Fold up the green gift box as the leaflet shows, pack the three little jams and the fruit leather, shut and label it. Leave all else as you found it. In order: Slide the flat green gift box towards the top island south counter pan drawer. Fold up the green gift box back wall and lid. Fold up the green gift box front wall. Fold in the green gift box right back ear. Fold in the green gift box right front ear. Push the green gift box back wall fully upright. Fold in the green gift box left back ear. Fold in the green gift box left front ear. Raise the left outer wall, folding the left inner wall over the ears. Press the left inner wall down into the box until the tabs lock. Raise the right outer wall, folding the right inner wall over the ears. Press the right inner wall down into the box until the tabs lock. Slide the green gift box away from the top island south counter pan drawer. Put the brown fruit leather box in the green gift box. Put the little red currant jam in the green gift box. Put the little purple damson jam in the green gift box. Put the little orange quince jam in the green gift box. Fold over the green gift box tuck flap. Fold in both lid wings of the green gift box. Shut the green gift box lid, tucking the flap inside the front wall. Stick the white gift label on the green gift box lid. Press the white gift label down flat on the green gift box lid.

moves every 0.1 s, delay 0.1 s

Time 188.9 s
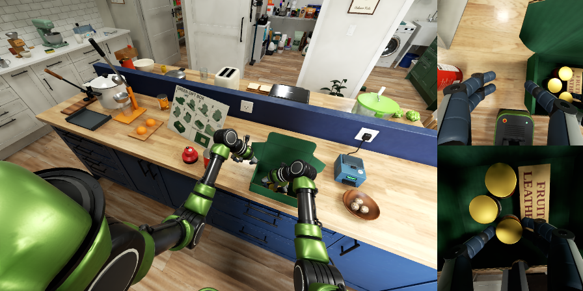C545 R567693366506599514592500462044t500466646i512528646m488528646e566647266 L533670391516591538592500462048t500533646i512468647m488469646e475650302 E525545

Ri500504501
Rm500502500
R500498499 L500499499500502499500
R500493499 L500495501503511496500
R500485499 L499491503507521492500
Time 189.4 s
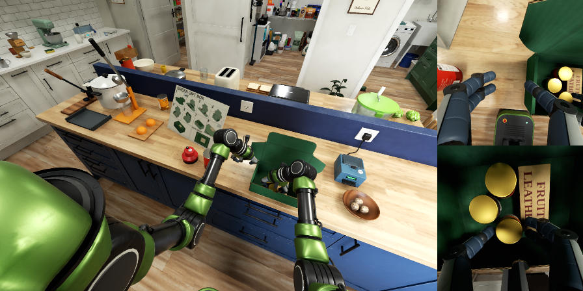C545 R567693366506599514592500462050t500465646i512533647m488533646e566647266 L533670391516591538592500461048t500533646i512468647m488469646e475650303 E525545

R500472499 L498489504511528488500
R499461499500499499500 L498488504513530484500
R499456499503496495500 L498488504515529481500
R499457499507492489500 L498488504516527479500
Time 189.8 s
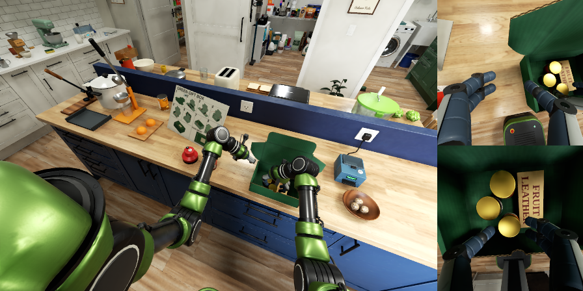C545 R567685366506599515593500462050t500465646i512533647m488533646e566646267 L533667393537584540578495437048t500533646i512468647m488469646e472650304 E525545

R500461498511486482500 L498488504518524477500
R501465498514480476500 L498489504519522475500
R502467498515477472500 L499489504520519474500
R504469499515475470500 L499490504519516475500
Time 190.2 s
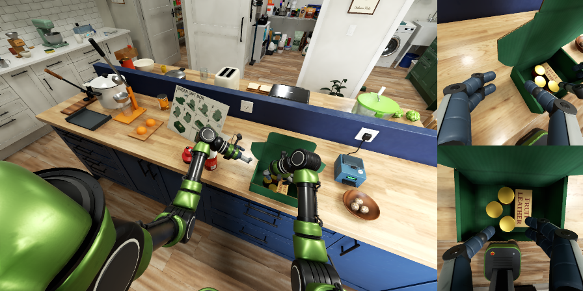C545 R568672366520594527596487475050t500465646i512533647m488533646e564647266 L533663394568562539554493416048t500533646i512468647m488469646e467650305 E525545

R506469501514475469500 L499492502514510482500
R508469502513474468500 L500495501508505490500
R510468503511474468500
R512469503509474468500
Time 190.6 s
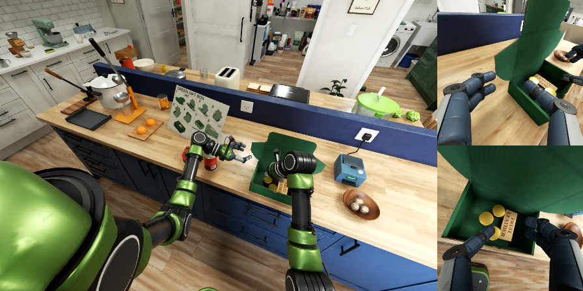C545 R570661368539576551590456498050t500465646i512533647m488533646e561650261 L533659396585538537540498408048t500533646i512468647m488469646e465650306 E525545

R514468504507475467500 L501500498500500500500
R516469505506475467500
R518468506504474467500
R520468507502474466500 L500499499
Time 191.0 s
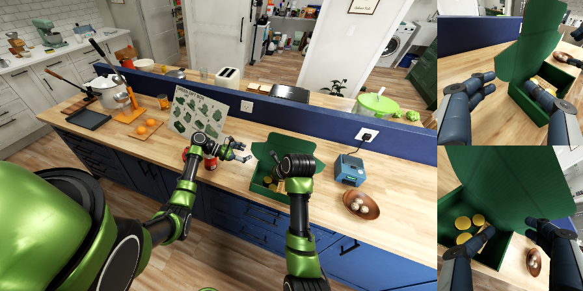C545 R575650370545554571565425516050t500465646i512533647m488533646e559651259 L533659396586537536540498408048t500533646i512468647m488469646e465650307 E525545

R522468509500475466500
R522469509499477467500
R516478506499484477500
R509488502499491487500
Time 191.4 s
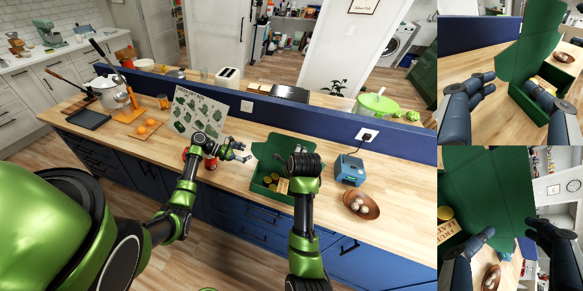C545 R582639374539536585525407528050t500465646i512533647m488533646e560651260 L533659396585537536540498408048t500533646i512468647m488469646e465650307 E525545

hold
hold
hold
R500499499
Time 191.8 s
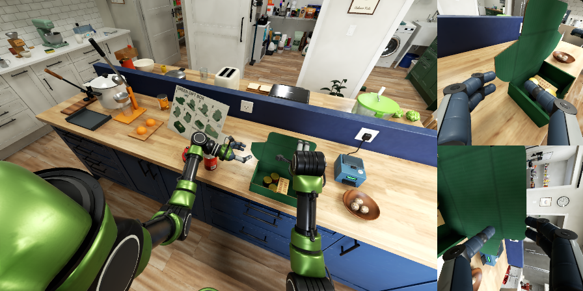C545 R584636375536532587512405530050t500465646i512533647m488533646e561650260 L533659396585537536540498408048t500533646i512468647m488469646e465650307 E525545

R503499506t500492500i500508500m500509500 Lt500495500i500505500m500504500
R508500518t500489500i500511500m500511500
R512501529501500500500 Lt500495500i500505500m500504501
R514504534m500505500 Lt500495500i500506500m500504501
R512508530502500500500 Lt500496500m500505500
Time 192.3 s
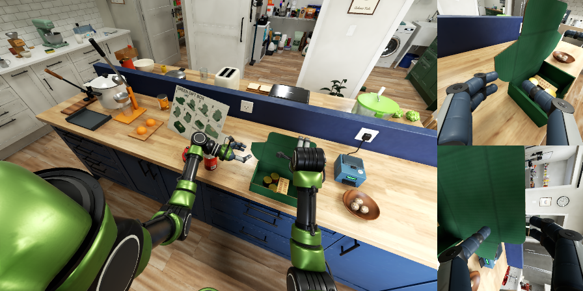C545 R586636380536532587512405530068t500456646i512542647m488542647e562648264 L533659396585537536540498408039t500529646i512472647m488472646e465650307 E525545

R508512519 Lt500497499i500502499m500502499
R504515507505500498500 Lt500494499i500505499m500505499
R501513499512500495500 Lt500498500i500502500m500502500
R498513491521500491500 Lt500496499i500504499m500504499
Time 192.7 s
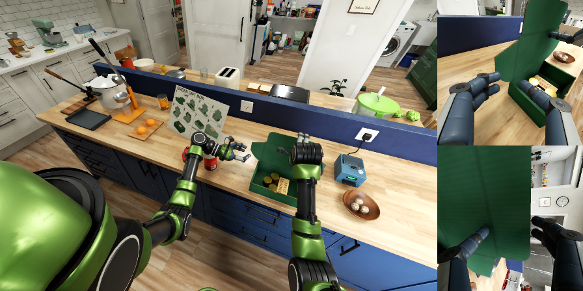C545 R589640388536530588511405528072t500455646i512544647m488543647e563646267 L533659396585537536540498408030t500524645i512477646m488476646e465650306 E525545

R495513485528500488500 Lt500502500i500499500m500500501
R492515480528500488500 Lm500499500
R491519479522500490500 Lt500503501i500498501
R492523480514500494500t500498500i500496500m500496500 Lm500499500
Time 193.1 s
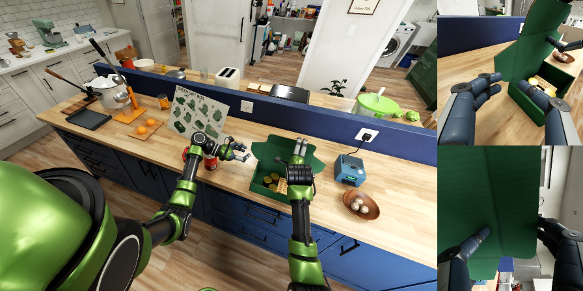C545 R588643385539502592501400501074t500456646i512547647m488547647e561654253 L533659396586537536540498408028t500523645i512478646m488478647e465650307 E525545

R493526483505500498500t500503500i500497500m500496500
R494529484497500501500t500506499i500492500m500491500
R495529485493500503500t500510499i500487501m500487501
R496531487490500504500i500486501
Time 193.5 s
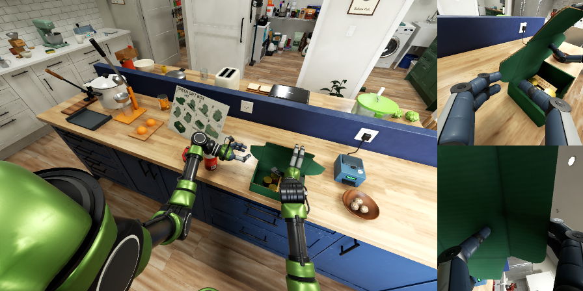C545 R585648380538490592496401491078t500459645i512554646m488554646e560658244 L534659396585537536540498408030t500524645i512477647m488477646e465650308 E525545

R497530491489500504500t500493501i500491501m500491501
R498529494489500505500t500490501i500494500m500494500
R499529496488500505500
R501529501488500505500i500493500m500493500
